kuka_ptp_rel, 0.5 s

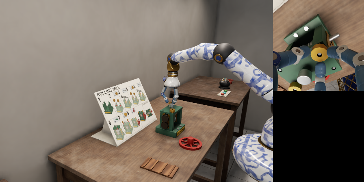R joints -4 48 -30 65 25 76 128, 622 -101 969, -3 5 -100, -89 -46 0, 27, tips 0 -23 145, 18 13 146, -14 12 146. Torso joints 521. Base. Camera 100 1064 1402, 53 -80 -28, -83 -56 1

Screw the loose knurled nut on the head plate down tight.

PTP_REL {A1 5.90, A2 -2.40, A3 11.56, A4 0.20, A5 -9.05, A6 -1.66, A7 -53.18}
GRIP(29.7)
SET_thumb({thumb_x 0.0, thumb_y 0.5, thumb_z 1.0})
SET_index({index_x 3.7, index_y 0.7, index_z 1.3})
SET_middle({middle_x -4.9, middle_y 0.8, middle_z 1.2})
